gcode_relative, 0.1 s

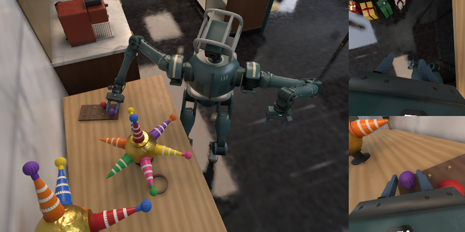R 203 -623 53, 92 -6 -38, -6 -100 1, 50. L 335 337 269, 25 0 -97, 0 -100 0, 66. Base. Camera 1094 -51 1334, -58 -10 -81, -15 99 -1

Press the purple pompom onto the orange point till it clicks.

G4 P0
